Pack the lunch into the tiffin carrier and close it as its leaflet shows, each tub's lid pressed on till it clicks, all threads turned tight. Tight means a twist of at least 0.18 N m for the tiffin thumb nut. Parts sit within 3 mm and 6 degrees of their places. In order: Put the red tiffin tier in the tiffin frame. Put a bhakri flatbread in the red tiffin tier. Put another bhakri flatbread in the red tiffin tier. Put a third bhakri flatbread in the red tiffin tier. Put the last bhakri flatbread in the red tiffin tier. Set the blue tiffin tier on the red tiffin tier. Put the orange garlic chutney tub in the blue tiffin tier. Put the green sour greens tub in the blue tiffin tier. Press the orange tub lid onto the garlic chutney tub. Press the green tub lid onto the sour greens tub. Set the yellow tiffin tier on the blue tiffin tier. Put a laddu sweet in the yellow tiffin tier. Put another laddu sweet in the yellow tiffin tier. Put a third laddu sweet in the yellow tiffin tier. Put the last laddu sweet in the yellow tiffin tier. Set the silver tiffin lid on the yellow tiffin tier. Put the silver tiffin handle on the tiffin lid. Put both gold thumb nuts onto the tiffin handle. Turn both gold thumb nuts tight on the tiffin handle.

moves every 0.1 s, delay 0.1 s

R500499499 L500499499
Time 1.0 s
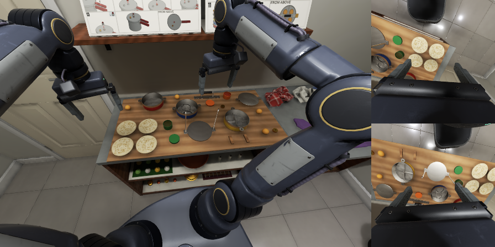C551 R532573358500600500407500463110e568531291 L434576330500600500407500463110e429529252 E478551

E510490
E534468
E563442
E580427
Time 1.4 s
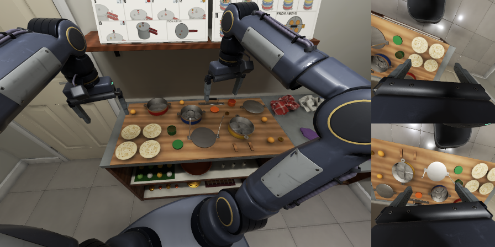C545 R545575353500600500404500473110e574533282 L445578335500600500404500473110e432531259 E485545

E575431
E551453
hold
hold
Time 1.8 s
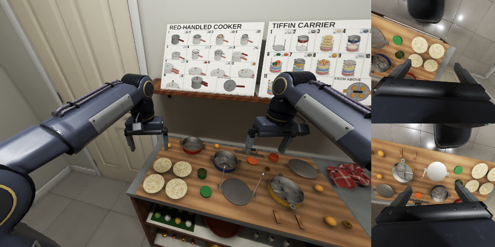C531 R574579335500600500400500498110e584537260 L473582343500600500400500498110e441536273 E499531

hold
hold
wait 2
B500499498
B503491489
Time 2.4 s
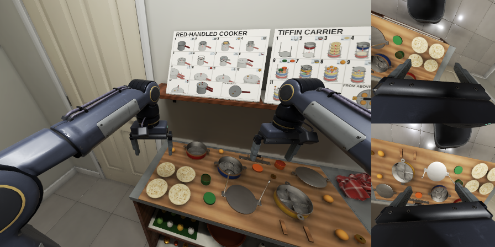C531 R576579335500600500400500499110e584537259 L474583344500600500400500499110e441536274 E500531

B508476474
B512461458
B515451446
B516447441
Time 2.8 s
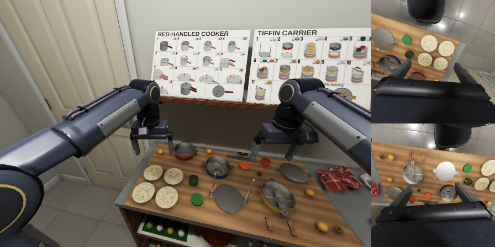C531 R576579335500600500400500499110e585537259 L475583344500600500400500499110e442536274 E500531

B515450445
B512459454
B508470466
B504486484
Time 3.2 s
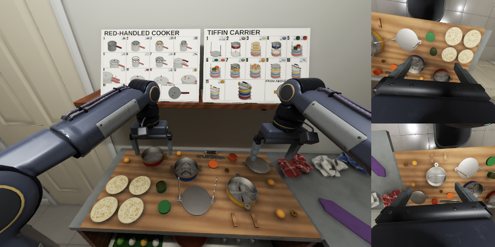C531 R575580334499600500400499499110e583537258 L474583343499600500400499499110e440536273 E500531

hold
hold
hold
hold
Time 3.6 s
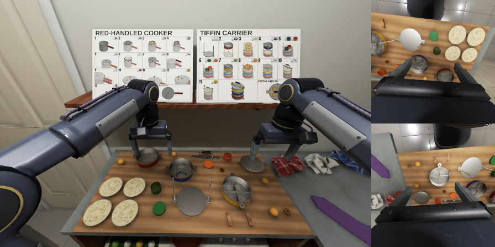C531 R576579335500600500400500499110e585537259 L474583344500600500400500499110e441536274 E500531

hold
hold
hold
L497505502500504500460
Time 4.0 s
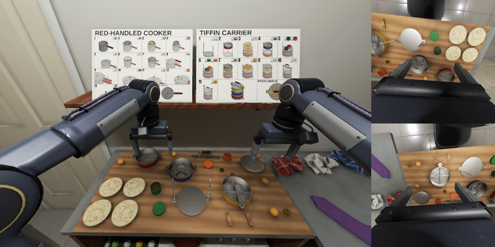C531 R576579335500600500400500499110e584537259 L474583344500600500400500499110e441536274 E500531

L494511505500509500460
L490519509500513500460
L488524512500517500460
L486529514500519500460
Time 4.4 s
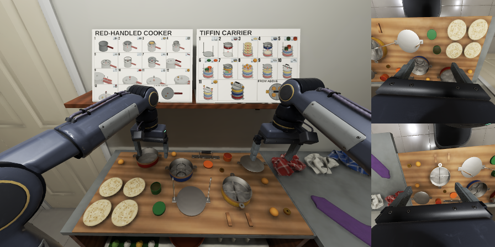C531 R576579335500600500400500499110e584537259 L471590347500600499401500517079e440537276 E500531

L485531515501519500460
L484531516501519500460
L485531515500519500500
L485531516500520500500
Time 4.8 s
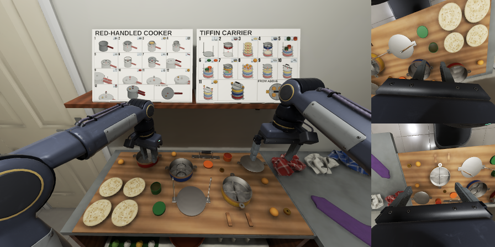C531 R576579335500600500400500499110e584537259 L464603354500600500410500544024e439538280 E500531

L486530516500520500500
L486529517501519500500
L485529518501519500500
L486526519500519500500
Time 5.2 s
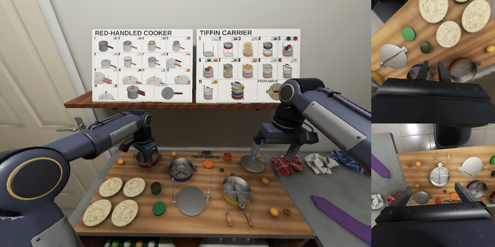C531 R576579335500600500400500499110e584537258 L458616362500600500426500567025e438542288 E500531

L486525522500520500500
L486524525500519499500
L485524527501519500500
L486524530501519500500
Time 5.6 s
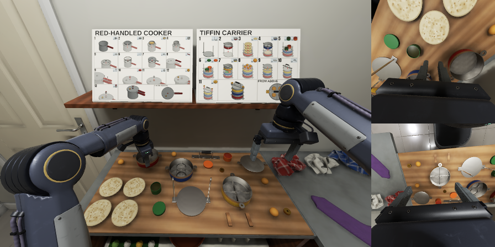C531 R576579335500600500400500499110e584537258 L452627372500600500448500585025e437548298 E500531

L487523530500519500500
L487523529500519500500
L489521526501518500500
L492515518501514500500
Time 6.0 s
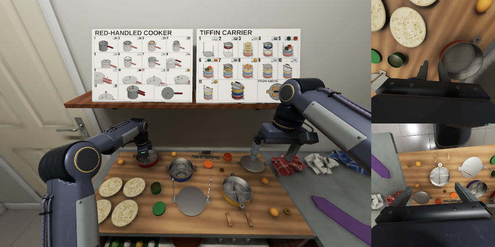C531 R576579334500600500400500499110e584537258 L447637385500600499473501596025e436559310 E500531

L496510510501509500500
L498505504501505500500
hold
hold
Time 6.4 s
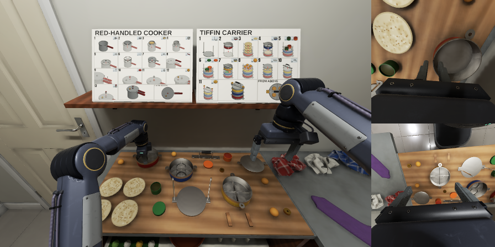C531 R576579334500600500400500499110e584537258 L446640388500600500482500598025e435561312 E500531

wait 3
L500498498
hold
hold
L500499499
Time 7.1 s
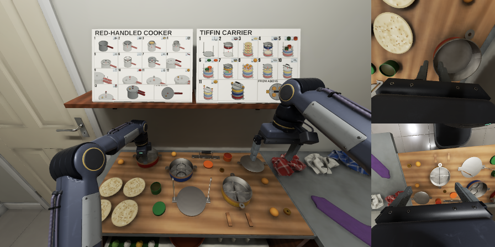C531 R576579334500600500400500499110e584537258 L446639387500600500482500598025e435561312 E500531

hold
L500500499
L500504500
L499509501
L499514501500499500500
L499518500
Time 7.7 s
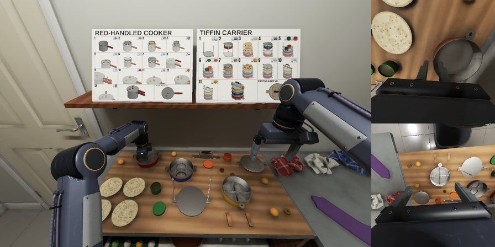C531 R576579334500600500400500499110e584537258 L446642388500600500482500598025e435562313 E500531

L500517499
L500513499
L500506499500500500500
hold
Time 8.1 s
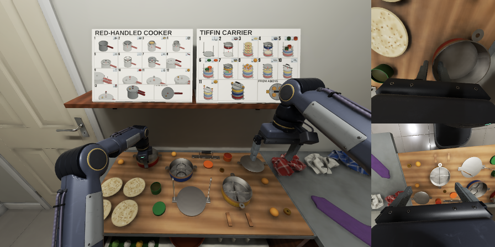C531 R576579334500600500400500499110e584537258 L446649388500600500481500598025e435564314 E500531

hold
L500499499500500500476
hold
hold
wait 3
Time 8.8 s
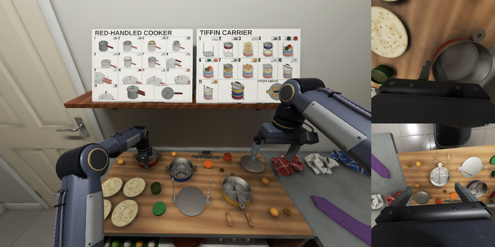C531 R576579334500600500400500499110e584537258 L446649388500600500481500598004e435564315 E500531

hold
hold
L500488499
L501478498
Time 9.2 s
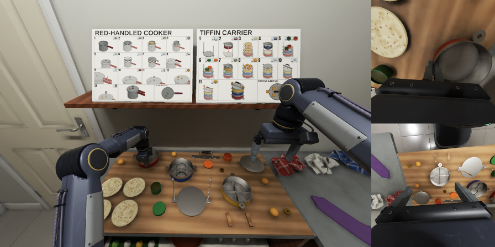C531 R576579334500600500400500499110e584537258 L446648388500600499481501598003e435564314 E500531

L509471492
L518471483
L528472473
L533474468
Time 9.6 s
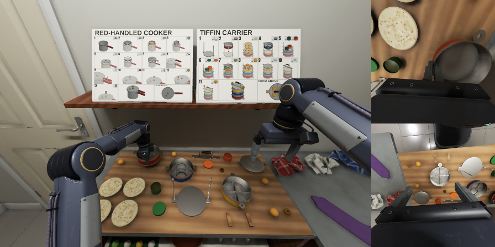C531 R576579334500600500400500499110e584537258 L453636382500600500481500598003e437556308 E500531

L536475466
L537475465
L537474465500501500500
L536472467
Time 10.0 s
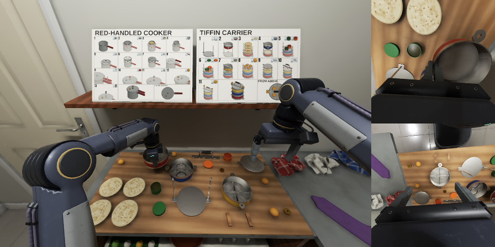C531 R576579334500600500400500499110e584537258 L468626368500600500481500598003e440547297 E500531

L536470467
L535468467
L534467467
L534468468
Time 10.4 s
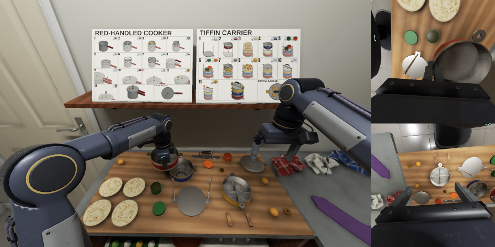C531 R576579335500600500400500499110e584537258 L481615356500600500482500598003e442543290 E500531

L535470467
L535473466
L535479463
L537484461
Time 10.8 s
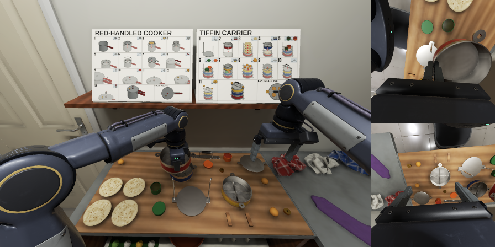C531 R576580335500600500400500499110e584537259 L498602340500600500482500598003e446538282 E500531

L535492462
L532498464
L523506474
L512514485
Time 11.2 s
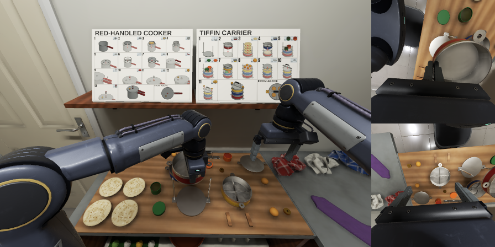C531 R575579335500600500400500499110e584537259 L511601327500600500482500598003e449537280 E500531

L504520493
L501520497
L499513499
hold
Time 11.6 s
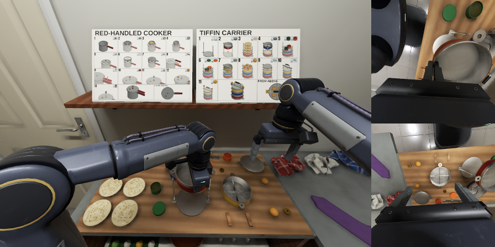C531 R575580335500600500400500499110e584537259 L513609325500600499482501598003e450537280 E500531

hold
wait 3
L499499500
hold
hold
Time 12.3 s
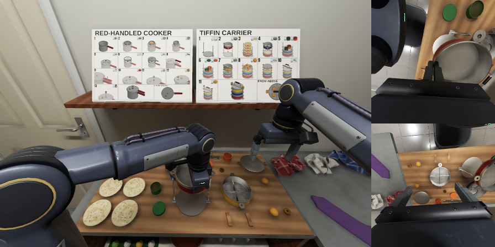C531 R575580335500600500400500499110e584537259 L513609325500600499482501598003e450537280 E500531

hold
L499503499
L498508499501499500500
L498513499
L499515499
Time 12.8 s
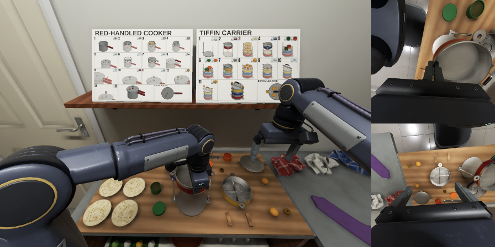C531 R575580335500600500400500499110e584537259 L513612325500600500481500598003e450537281 E500531

L499513499
L499510499
L499508499
L499508499
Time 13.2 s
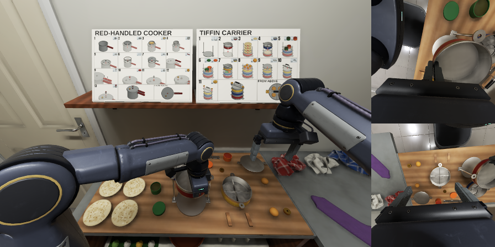C531 R575580335500600500400500499110e584537259 L513617325500600500481500598003e451538282 E500531

L499508499
L499507499
L500504499
hold
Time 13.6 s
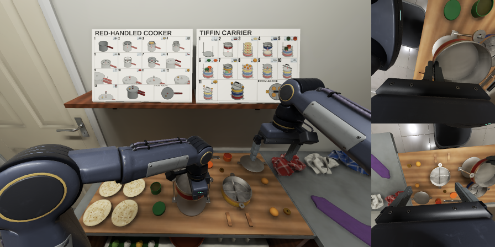C531 R575580335500600500400500499110e584537259 L512621325500600500481500598003e451538283 E500531

hold
L499499499
L499501499
L499509499
L499519499
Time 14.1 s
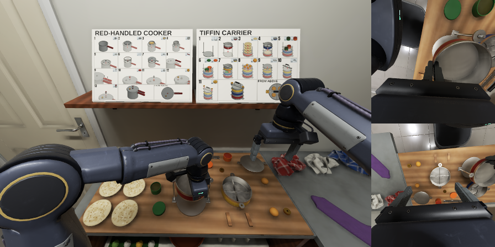C531 R575580335500600500400500499110e584537259 L513621325500600500481500598003e451538283 E500531

L499531500
L499539499
L500544499
L500543499
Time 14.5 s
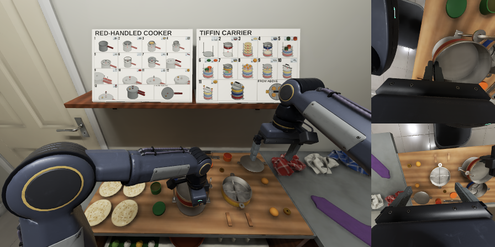C531 R575580335500600500400500499110e584537259 L513636325500600500481500598003e455541289 E500531

L499529499
L499515499
L499504499
hold
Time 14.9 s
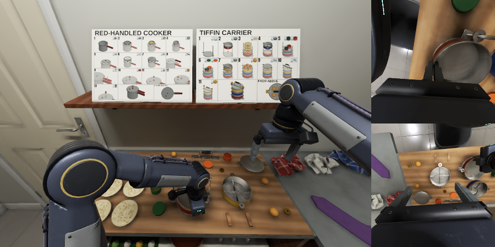C531 R575580335500600500400500499110e584537258 L513647325500600500481500598003e458542292 E500531

hold
L499499499500500500517
hold
hold
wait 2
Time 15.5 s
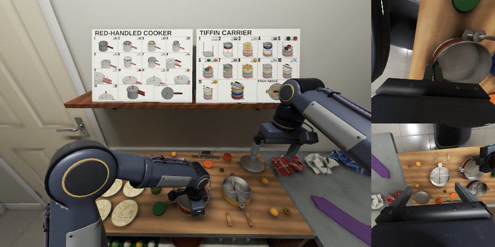C531 R575580335500600500400500499110e584537259 L512647325500600500481500598010e458542292 E500531

hold
hold
hold
L500488500
L500475500
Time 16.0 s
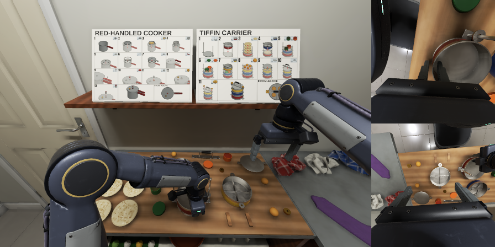C531 R575580335500600500400500499110e584537259 L512647325500600500481500598020e458542292 E500531

L499467499500499499500
L496469497
L486478494500497500500
L474488489500495500540
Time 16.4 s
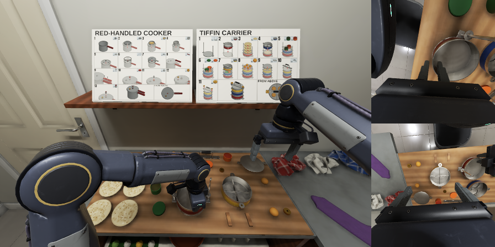C531 R575580335500600500400500499110e584537259 L511634325501600500480500598020e452539285 E500531

L460496485500494500540
L451501484500494500540
L446504487500494500540
L443505491500494501540
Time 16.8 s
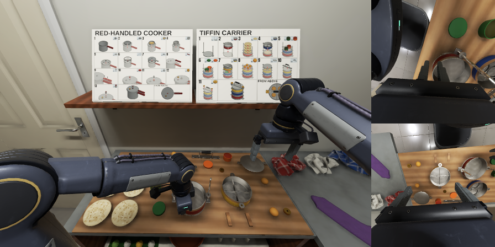C531 R576580335500600500400500499110e584537259 L494633319501600500471500596030e439536274 E500531

L443506497500494501540
L444507500500494500540
L443508502500494500540
L445509504500494501530
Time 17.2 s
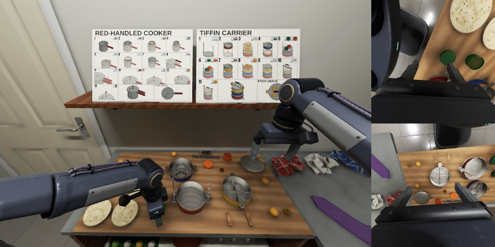C531 R576580335500600500400500499110e584537259 L470636318501600500463500593088e429536263 E500531

L446511506500494501500
L446513507500494501500
L448515508500494500500
L450516509500494500500
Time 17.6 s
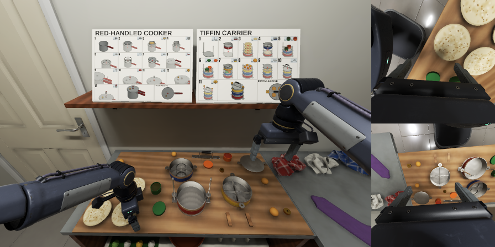C531 R576579335500600500400500499110e584537259 L448641320501600500455500589110e427537261 E500531

L460514507500495501500
L473511504501496501500
L486506502
L495502500
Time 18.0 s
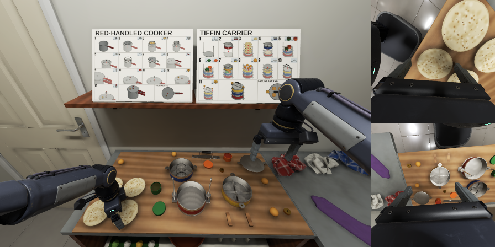C531 R576579335500600500400500499110e584537259 L433647323501600500449500586110e426538264 E500531

hold
hold
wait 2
L501499499
hold
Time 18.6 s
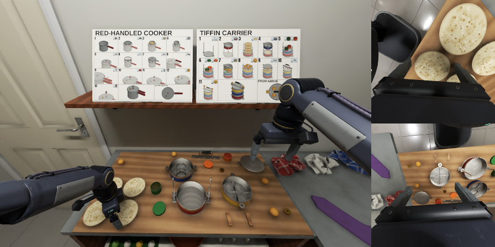C531 R576579335500600500400500499110e584537259 L432647323500600500449500586110e426538264 E500531

L501500499
hold
hold
L499503500499500500500
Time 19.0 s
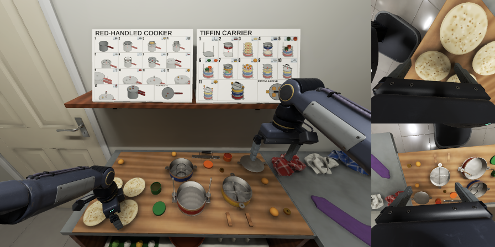C531 R576579335500600500400500499110e584537259 L433647323500600500449500586110e426538264 E500531

L498508500
L499513500
L501514500
L505508502
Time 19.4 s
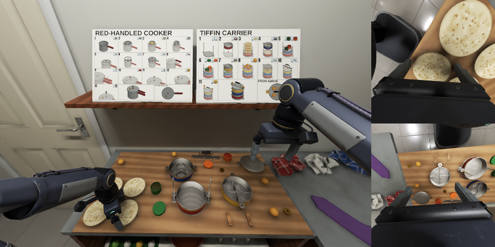C531 R576579335500600500400500499110e584537259 L433652323500600499449501586110e426538269 E500531

L510502505
L513499507
L511500506
L507500503
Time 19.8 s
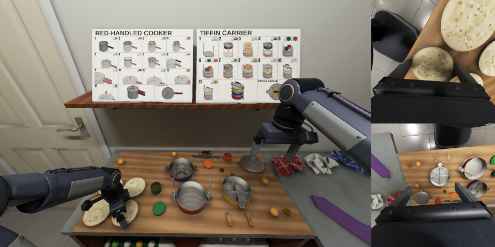C531 R576579335500600500400500499110e584537259 L437653326500600499449501586110e427539272 E500531

hold
hold
L500499499500500500484
hold
hold
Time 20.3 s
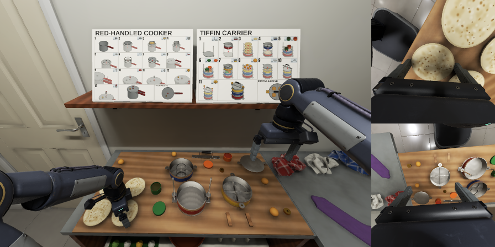C531 R576579335500600500400500499110e584537259 L438653326500600499449501586110e427539272 E500531

hold
hold
hold
hold
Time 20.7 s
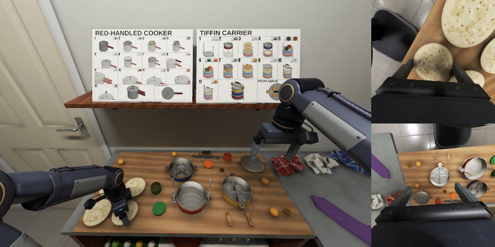C531 R576579335500600500400500499110e584537259 L438653326500600499449501586097e427539272 E500531

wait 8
L499500499
hold
hold
L499500499
hold
hold
L500488499
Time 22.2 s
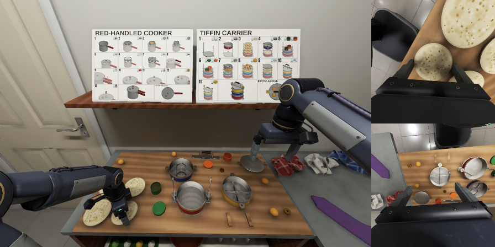C531 R576579335500600500400500499110e584537259 L437653326500600499449501586095e427539272 E500531

L500477499
L505474498501499500500
L512477497500498500500
L527481496500497500500
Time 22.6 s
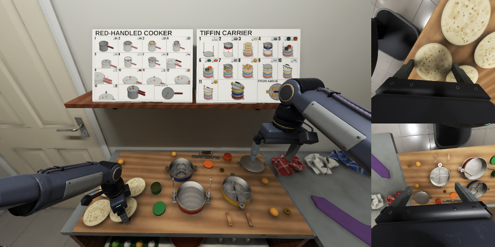C531 R576579335500600500400500499110e584537259 L439644326500600500448500585095e427537265 E500531

L541484495500496500500
L551487493500496500500
L555488494500496500500
L556488495500496500500
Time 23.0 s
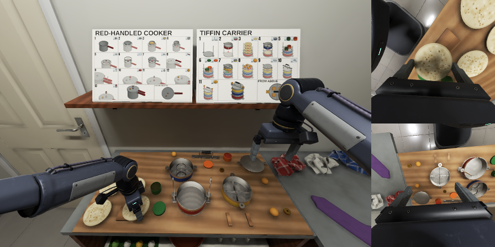C531 R576579335500600500400500499110e584537259 L459638324500600500443500582095e430537265 E500531

L556487497500496500500
L555487497500496499500e521498514
L554487496500496499500
L554487497500496499500
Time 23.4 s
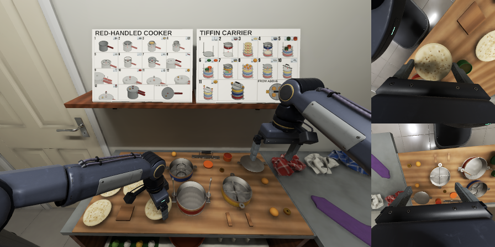C531 R576579335500600500400500499110e584537259 L483633323500600500438500579095e438536272 E500531

L554489500500496500500
L550494509500496500500
L543500518500496499500
L531508530500496499500
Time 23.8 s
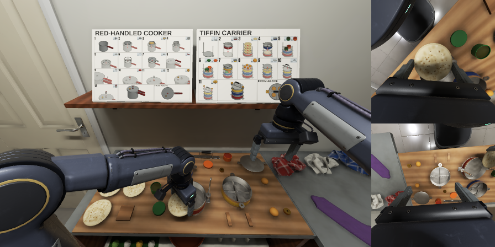C531 R575580335500600500400500499110e584537259 L503630327500600500434500575095e450537281 E500531

L521515538500496499500
L510518533500496500500
L504516522501497500500
L500509511
